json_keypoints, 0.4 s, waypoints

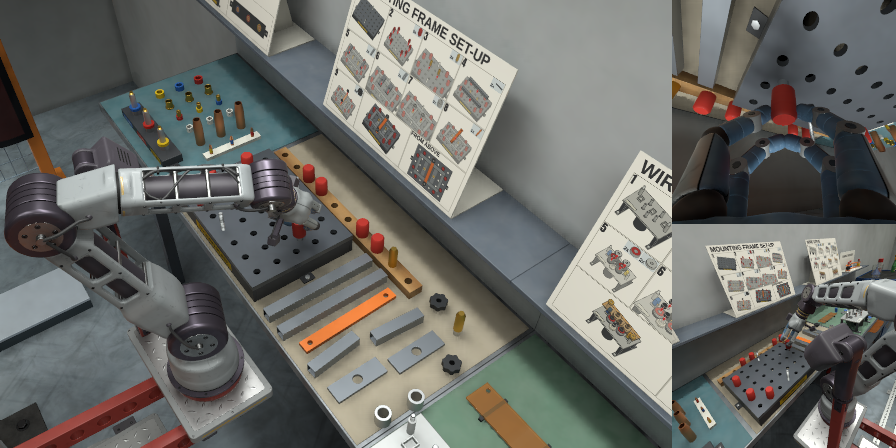R 602 14 132, 44 30 -85, -57 82 0, 23, tips 18 -19 146, 18 20 146, -18 5 141, -18 -5 141. Base. Camera 86 -825 1161, 40 55 -73, 81 -59 0
{"arm": {"points": [549.5, -22.4, 233.5, 614.5, -3.5, 132.0, 590.1, 31.8, 132.1], "thumb": [18.0, -19.2, 145.7], "index": [18.4, 19.7, 146.0], "middle": [-18.4, 5.4, 141.1], "ring": [-18.4, -4.6, 141.2]}, "base": [0.0, 0.0, 0.000]}

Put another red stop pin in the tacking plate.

{"arm": {"points": [482.2, -27.3, 226.1, 544.3, -7.5, 124.4, 530.2, 17.0, 124.4], "thumb": [18.1, 8.2, 132.6], "index": [18.4, -19.6, 124.7], "middle": [-18.4, -16.3, 128.3], "ring": [-18.4, 17.0, 128.4]}, "base": [0.0, -0.1, 0.000]}
